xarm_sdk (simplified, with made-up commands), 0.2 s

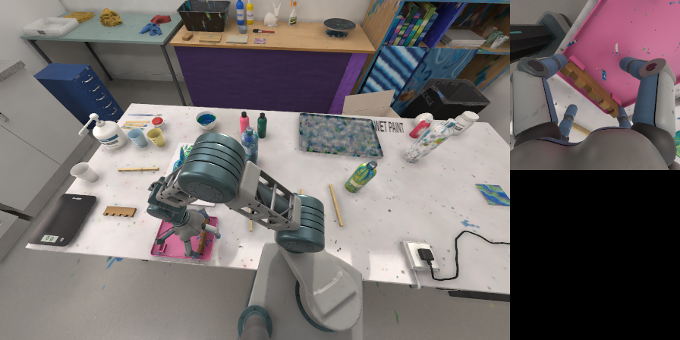R 127 440 41, -2 -18 -98, 98 20 -6, 127, tips 0 -73 157, 67 0 158, 0 73 157, -66 0 158. Base. Head 17 56. Camera 8 184 777, 53 16 -83, 29 -96 0
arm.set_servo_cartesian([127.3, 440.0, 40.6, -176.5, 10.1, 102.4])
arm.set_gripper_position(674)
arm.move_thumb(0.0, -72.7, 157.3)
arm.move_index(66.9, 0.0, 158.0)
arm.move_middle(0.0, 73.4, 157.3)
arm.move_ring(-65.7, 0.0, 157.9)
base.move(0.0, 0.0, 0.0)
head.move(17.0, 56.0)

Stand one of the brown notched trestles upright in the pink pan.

arm.set_servo_cartesian([127.6, 439.3, 41.4, -176.6, 10.1, 102.4])
arm.set_gripper_position(684)
arm.move_thumb(0.0, -74.7, 157.3)
arm.move_index(68.9, 0.0, 158.0)
arm.move_middle(0.0, 75.5, 157.3)
arm.move_ring(-67.7, 0.0, 157.9)
